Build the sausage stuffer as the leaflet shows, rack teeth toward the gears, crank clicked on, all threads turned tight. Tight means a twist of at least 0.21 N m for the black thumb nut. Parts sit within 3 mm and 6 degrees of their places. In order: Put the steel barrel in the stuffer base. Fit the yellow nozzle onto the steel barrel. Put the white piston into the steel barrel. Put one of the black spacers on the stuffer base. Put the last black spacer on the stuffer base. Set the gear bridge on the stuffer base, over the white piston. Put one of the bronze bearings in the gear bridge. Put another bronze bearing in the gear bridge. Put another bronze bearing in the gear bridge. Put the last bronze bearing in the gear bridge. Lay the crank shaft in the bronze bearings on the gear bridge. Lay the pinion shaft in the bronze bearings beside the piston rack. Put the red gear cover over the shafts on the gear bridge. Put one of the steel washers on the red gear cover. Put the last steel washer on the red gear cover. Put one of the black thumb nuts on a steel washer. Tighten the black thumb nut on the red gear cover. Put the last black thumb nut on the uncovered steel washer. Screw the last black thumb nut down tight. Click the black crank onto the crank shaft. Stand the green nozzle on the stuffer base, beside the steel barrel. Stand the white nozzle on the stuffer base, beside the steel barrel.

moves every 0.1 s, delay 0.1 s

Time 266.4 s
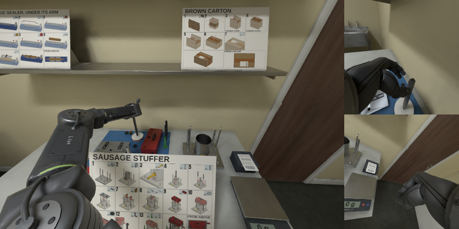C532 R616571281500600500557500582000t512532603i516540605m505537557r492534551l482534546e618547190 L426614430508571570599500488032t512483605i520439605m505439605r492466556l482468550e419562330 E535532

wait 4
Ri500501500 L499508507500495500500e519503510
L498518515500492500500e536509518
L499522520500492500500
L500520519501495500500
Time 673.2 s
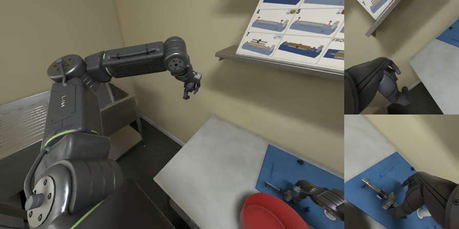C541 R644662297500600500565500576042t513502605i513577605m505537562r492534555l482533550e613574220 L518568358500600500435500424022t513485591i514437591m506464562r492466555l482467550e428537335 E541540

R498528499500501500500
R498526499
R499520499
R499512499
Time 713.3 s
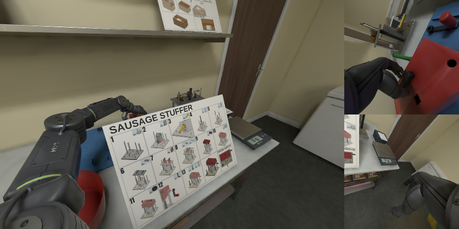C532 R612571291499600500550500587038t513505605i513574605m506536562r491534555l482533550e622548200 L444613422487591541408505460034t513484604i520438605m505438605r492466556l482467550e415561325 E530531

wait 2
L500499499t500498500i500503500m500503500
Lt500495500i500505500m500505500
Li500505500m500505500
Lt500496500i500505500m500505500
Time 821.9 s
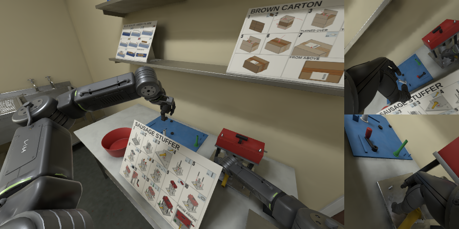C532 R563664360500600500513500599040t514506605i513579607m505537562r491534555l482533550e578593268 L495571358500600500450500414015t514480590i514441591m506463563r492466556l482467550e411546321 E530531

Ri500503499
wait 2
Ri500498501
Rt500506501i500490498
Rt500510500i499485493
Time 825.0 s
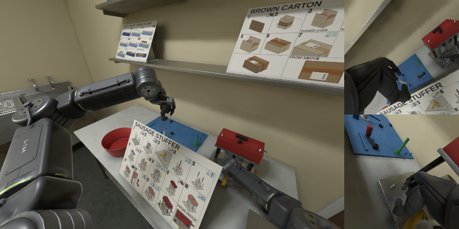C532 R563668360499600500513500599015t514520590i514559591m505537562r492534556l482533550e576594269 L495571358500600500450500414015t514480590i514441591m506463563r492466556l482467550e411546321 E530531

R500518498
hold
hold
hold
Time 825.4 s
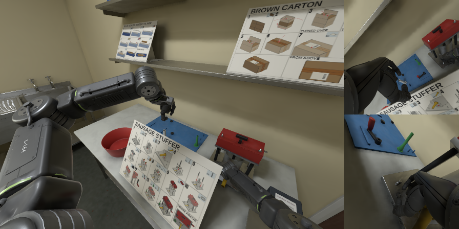C532 R563674360499600500513500599015t514520590i514559591m505537562r492534556l482533550e570598269 L495571358500600500450500414015t514480590i514441591m506463563r492466556l482467550e411546321 E530531

hold
hold
R500501498
R500503498
R500505497501500499500
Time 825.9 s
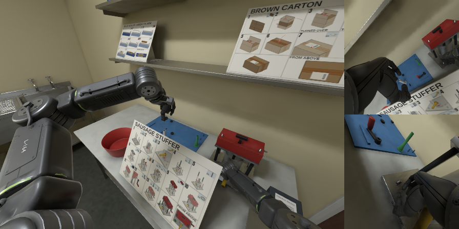C532 R564675360499600500513500599015t514520590i514559591m505537562r492534556l482533550e569598270 L495571358500600500450500414015t514480590i514441591m506463563r492466556l482467550e411546321 E530531

R500505497
R500504497
hold
R500499498
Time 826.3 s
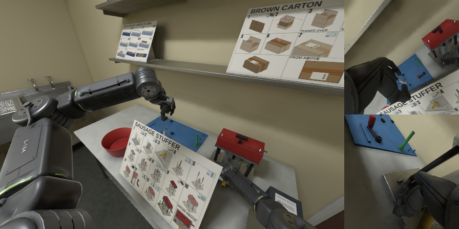C532 R564676360500600501513499599015t514520590i514559591m505537562r492534556l482533550e567599270 L495571358500600500450500414015t514480590i514441591m506463563r492466556l482467550e411546321 E530531

Ri500500501
hold
hold
R500499497
hold
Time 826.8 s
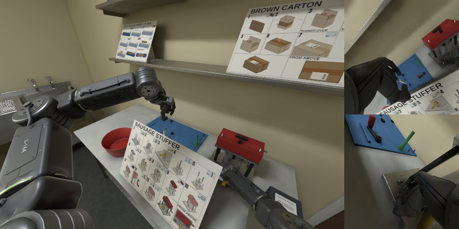C532 R564676361500600501513499599015t514520590i514558591m505537562r492534556l482533550e567599270 L495571358500600500450500414015t514480590i514441591m506463563r492466556l482467550e411546321 E530531

Rt500502500i500499501
R500499497t501505500i501495500
hold
Ri500495500
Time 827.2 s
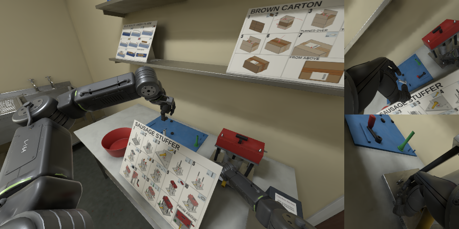C532 R564676360500600501513499599013t514522590i514557592m505537562r492534556l482533550e567599270 L495571358500600500450500414015t514480590i514441591m506463563r492466556l482467550e411546321 E530531

Rt500502500i500495500
hold
Rt500502500i501495500
Rt500503500i501496500
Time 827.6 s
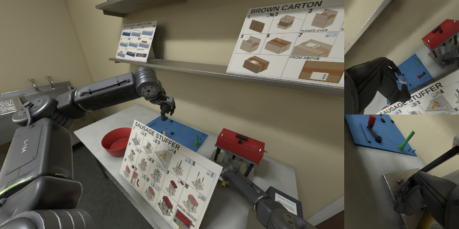C532 R564676360500600501513499599006t515526590i515551591m505537562r492534556l482533550e567599270 L495571358500600500450500414015t514480590i514441591m506463563r492466556l482467550e411546321 E530531

Ri500496500
R500500498t500500499i500499499r500500499
Rt500503498i500496498m500500498r500500498l500500498
Rm500500497r500500497
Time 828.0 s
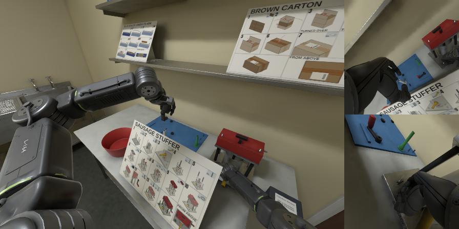C532 R564676360500600501513499599004t515526591i515549592m505537562r492534556l482533550e567599270 L495571358500600500450500414015t514480590i514441591m506463563r492466556l482467550e411546321 E530531

Rt501505498i501495498l500500498
Rm500500497r500500498l500500498
Rr500500498
Rm500500497r500500498l501500498
hold
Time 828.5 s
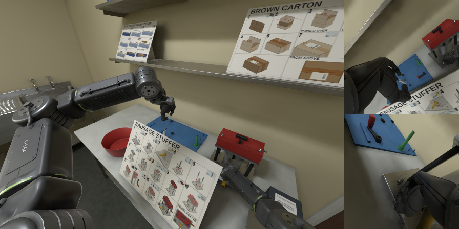C532 R564676361500600501513499599005t515526590i516549591m505537557r492534552l482533547e567599270 L495571358500600500450500414015t514480590i514441591m506463563r492466556l482467550e411546321 E530531

R500497498m500500498r500500498l500501498
R500494497
R500491497
R500488497
R500486497t500505498m500500499r500501499l500501499
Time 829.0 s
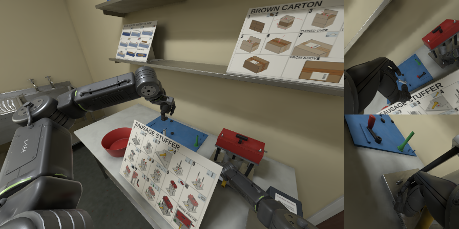C532 R564675360500600500513500599005t515526591i516549592m505537555r492534550l482534544e569598269 L495571358500600500450500414015t514480590i514441591m506463563r492466556l482467550e411546321 E530531

R500485497
R500487498
R500491498
Rr499501499
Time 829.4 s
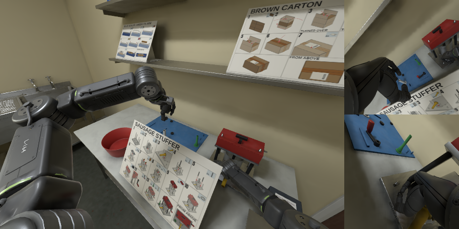C532 R564671360500600501513499599005t515526591i516549591m505537554r492534549l482535544e573597269 L495571358500600500450500414015t514480590i514441591m506463563r492466556l482467550e411546321 E530531

hold
hold
hold
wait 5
R502489489501503501500
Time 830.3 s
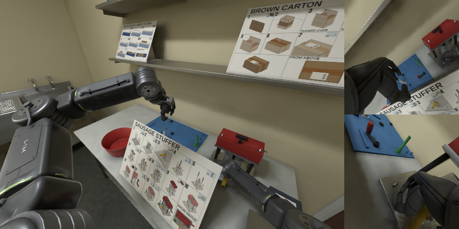C532 R564670360500600501513499599005t515526591i516549591m505537554r491535548l482535543e574596269 L495571358500600500450500414015t514480590i514441591m506463563r492466556l482467550e411546321 E530531

R505478480502507502500
R512464470503510502500
R517454465503511502500
R522447465501508501500e552477471
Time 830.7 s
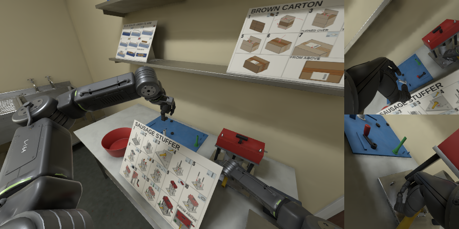C532 R565665356499600502519498598005t515526591i516549591m505537554r491535548l482535543e584595264 L495571358500600500450500414015t514480590i514441591m506463563r492466556l482467550e411546321 E530531

R525442469500505501500e546471474
R528440474497502501500e539466479
R529439479495501501500e533464481
R527437481495503501500e527464485
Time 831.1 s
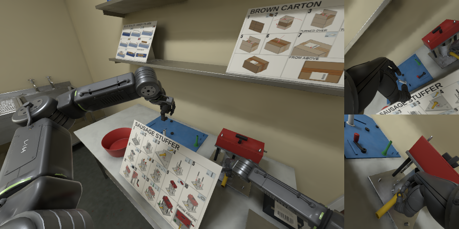C532 R572647346498600504526497596004t515526591i516549591m505537554r491535548l482535543e599587255 L494571358500600500450500414015t514480590i514441591m506463563r492466556l482467550e411546321 E530531

R525437481495507501500
R525442479498513501500
R528449477499518500500
R530458480500518499500
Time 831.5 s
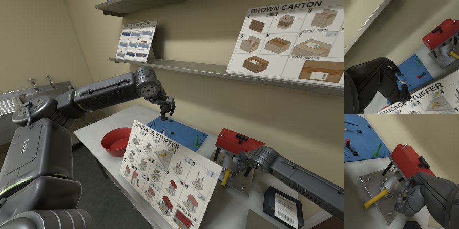C532 R580628340497600500532501595004t515526591i516549591m505537554r491535548l482535543e607576250 L494571358500600500450500414015t514480590i514441591m506463563r492466556l482467550e411546321 E530531

R529465486499515497500e509478492
R521477492499510498500e505481497
hold
R504495497
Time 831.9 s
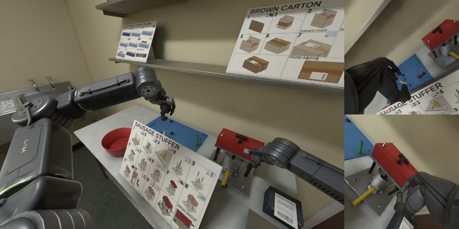C532 R589616336499600500548500588004t515526591i516549591m505537554r491535548l482535543e611570246 L494571359500600500450500414015t514480590i514441591m506463563r492466556l482467550e411546321 E530531

hold
hold
hold
B501504504
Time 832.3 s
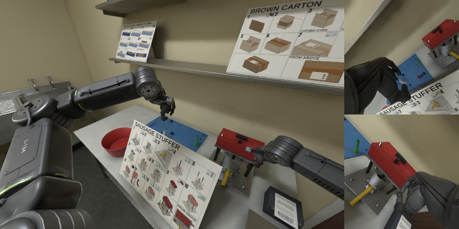C532 R590615335499600500550500587004t515526591i516549591m505537554r491535548l482535543e612568245 L494571358500600500450500414015t514480590i514441591m506463563r492466556l482467550e411546321 E530531

B502515513
B504529526
B505540535
B505542537
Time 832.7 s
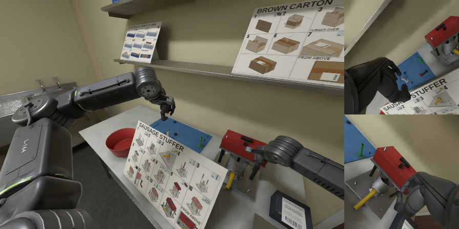C531 R589615336499600500550500587004t515526591i516549591m505537554r491535548l482535543e609569248 L494570359499600500450500414015t514480590i514441591m506463563r492466556l482467550e408546323 E530531

B505536532
B503524521
hold
hold
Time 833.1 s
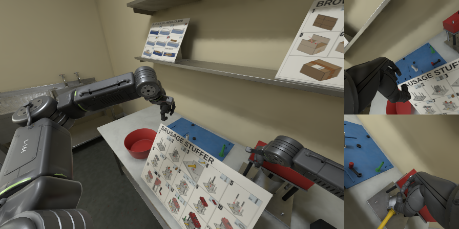C532 R591615334500600499550501587004t515526591i516549591m505537554r491535548l482535543e615568243 L495572358501600499450500414015t514480590i514441591m506463563r492466556l482467550e414546318 E530531

hold
hold
hold
hold
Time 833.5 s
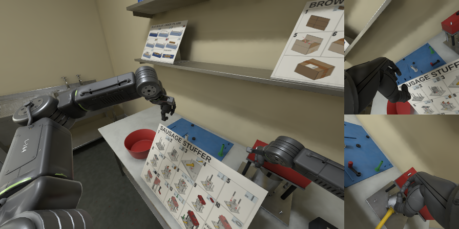C531 R590615335499600500550501587004t515526591i516549591m505537554r491535548l482535543e610569247 L494570359500600500450500414015t514480590i514441591m506463563r492466556l482467550e409546322 E530531

hold
hold
hold
hold
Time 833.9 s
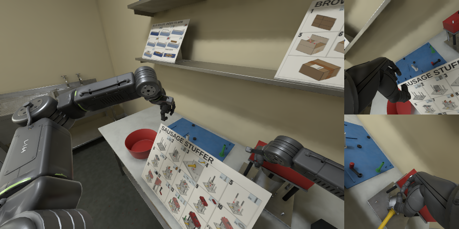C532 R590615335500600500550501587004t515526591i516549591m505537554r491535548l482535543e612568245 L495571358500600500450500414015t514480590i514441591m506463563r492466556l482467550e411546321 E530531

hold
hold
R506492507
R515485516
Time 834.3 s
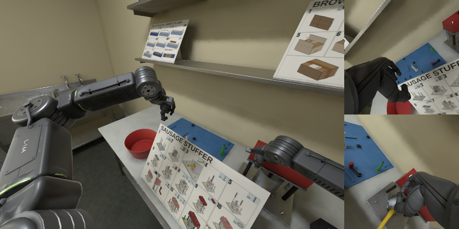C532 R590615335499600500550501587004t515526591i516549591m505537554r491535548l482535543e612568245 L494571358500600500450500414015t514480590i514441591m506463563r492466556l482467550e411546321 E530531

R525479528
R532479536
R536491542
R538505543501500499500
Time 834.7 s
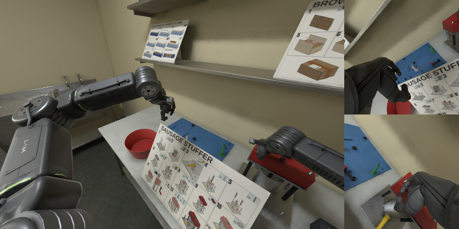C532 R597610343499600499550501587004t515526591i516549591m505537554r491535548l482535543e609566250 L494571359500600500450500414015t514480590i514441591m506463563r492466556l482467550e411546321 E530531

R534517538
R528520530
R518515518
hold
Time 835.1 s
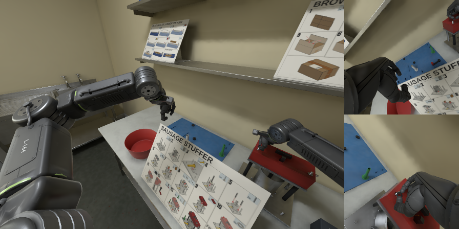C532 R608613356499600499550502587004t515526591i516549591m505537554r491535548l482535543e601568259 L494571358500600500450500414015t514480590i514441591m506463563r492466556l482467550e411546321 E530531

hold
hold
hold
hold
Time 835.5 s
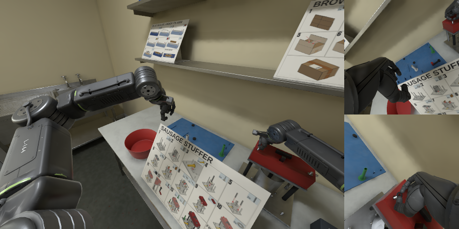C532 R610615358500600500550500587004t515526591i516549591m505537554r491535548l482535543e599569262 L494571358500600500450500414015t514480590i514441591m506463563r492466556l482467550e411546321 E530531

hold
hold
R500499499
hold
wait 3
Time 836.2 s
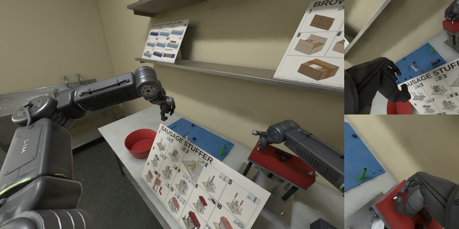C532 R610615359500600500550500587004t515526591i516549591m505537554r491535548l482535543e599569262 L494571358500600500450500414015t514480590i514441591m506463563r492466556l482467550e411546321 E530531

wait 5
R500501498
R500502497
R500503497
R501504497
R500504498
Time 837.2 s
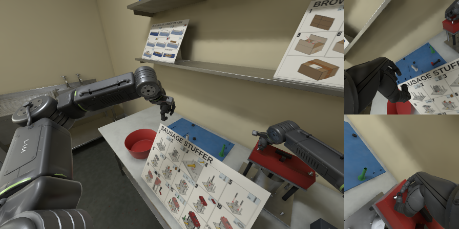C532 R610616358500600500550500587004t515526591i516549591m505537554r491535548l482535543e599569262 L494571358500600500450500414015t514480590i514441591m506463563r492466556l482467550e411546321 E530531

R500504498
R500504498
R500505498
R500505498
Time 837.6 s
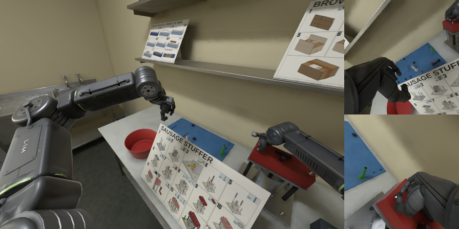C532 R610617358500600500550500587004t515526591i516549591m505537554r491535548l482535543e599570262 L494571358500600500450500414015t514480590i514441591m506463563r492466556l482467550e411546321 E530531

R500506498
R500499498
hold
hold
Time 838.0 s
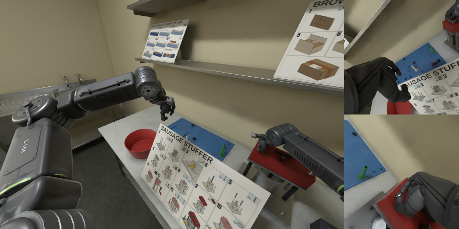C532 R610619358500600500550500587004t514526591i516549592m505537554r491535548l482535543e598571262 L494571358500600500450500414015t514480590i514441591m506463563r492466556l482467550e411546321 E530531

hold
hold
hold
hold
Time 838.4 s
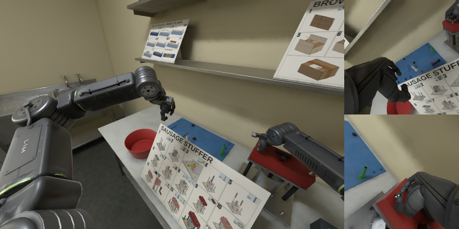C532 R610618358500600500550500587004t514526591i516549592m505537554r491535548l482535543e598570262 L494571358500600500450500414015t514480590i514441591m506463563r492466556l482467550e411546321 E530531

hold
hold
Rt502505498i500496498
hold
hold
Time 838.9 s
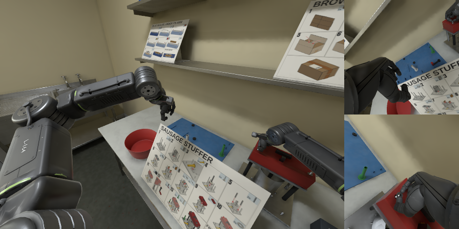C532 R610618358500600500550500587004t515526591i515549592m505537554r491535548l482535543e598570262 L494571358500600500450500414015t514480590i514441591m506463563r492466556l482467550e411546321 E530531

hold
R501499499
R502498499
R503498500
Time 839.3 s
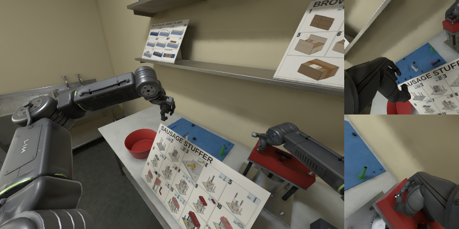C532 R610618358500600500550500587005t515526591i515549592m505537554r491535548l482535543e598570262 L494571358500600500450500414015t514480590i514441591m506463563r492466556l482467550e411546321 E530531

R502499500
R500499498t500505498
R500500499
hold
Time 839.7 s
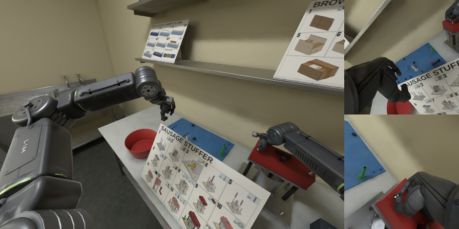C532 R611618359500600500550500587005t516525591i515548591m505537554r491535548l482535543e598570262 L494571358500600500450500414015t514480590i514441591m506463563r492466556l482467550e411546321 E530531

hold
hold
hold
R501499499
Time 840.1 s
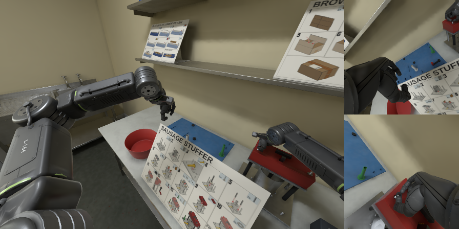C532 R611618359500600500550500587005t515525591i515548591m505537554r491535548l482535543e598570262 L494571358500600500450500414015t514480590i514441591m506463563r492466556l482467550e411546321 E530531

R501500499
hold
hold
R500500499
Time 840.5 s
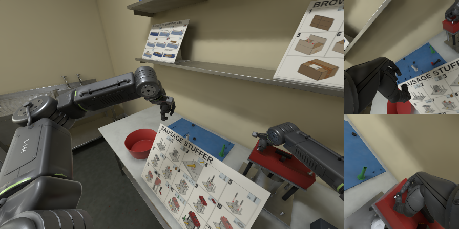C532 R611618359500600500550500587005t515525591i515547591m505537554r491535548l482535543e598570262 L494571358500600500450500414015t514480590i514441591m506463563r492466556l482467550e411546321 E530531

hold
R500500498
hold
R501500498
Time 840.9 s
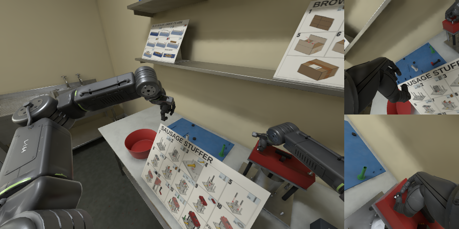C532 R611618359500600500550500587005t515525591i515548591m505537554r491535548l482535543e598571262 L494571359500600500450500414015t514480590i514441591m506463563r492466556l482467550e411546321 E530531

hold
R502500498
R502500499t500506497i500498499
R501500500
